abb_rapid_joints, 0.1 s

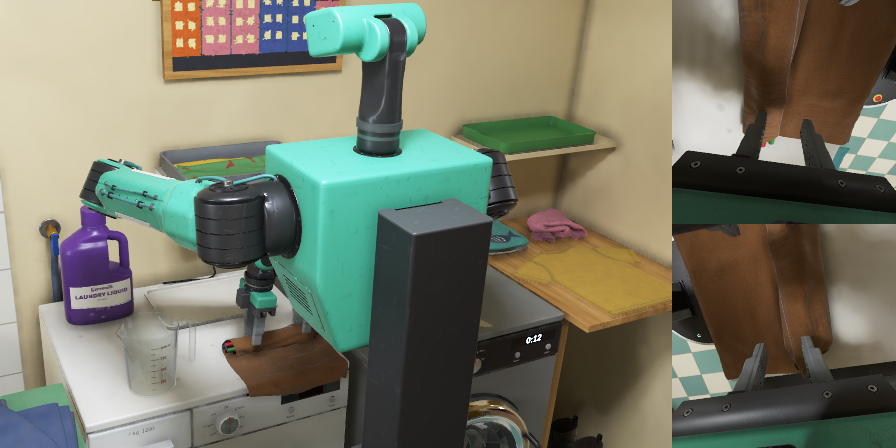R joints 52 34 -83 109 57 -82 -16, 464 -89 60, 0 8 -100, 100 -1 0, 40. L joints 83 15 -120 102 74 -67 2, 467 35 58, 2 10 -99, -100 3 -1, 40. Torso joints 801. Base. Camera -1005 691 991, 80 -47 -38, -49 -87 5
T_ROB_R: MoveAbsJ [52.4,33.7,-82.9,108.7,57.4,-81.9,-15.6], vmax, fine, tool0;
T_ROB_R: g_MoveTo 40.3;
T_ROB_L: MoveAbsJ [83.0,14.7,-120.2,102.0,74.2,-66.6,1.8], vmax, fine, tool0;
T_ROB_L: g_MoveTo 40.0;
Set_torso [801.4];
Set_base [0.0,0.0,0.0];

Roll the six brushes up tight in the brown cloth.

T_ROB_R: MoveAbsJ [52.4,33.4,-82.9,108.1,57.4,-81.6,-15.9], vmax, fine, tool0;
T_ROB_R: g_MoveTo 45.3;
T_ROB_L: MoveAbsJ [82.8,15.2,-120.1,101.7,74.1,-65.9,1.0], vmax, fine, tool0;
T_ROB_L: g_MoveTo 44.1;
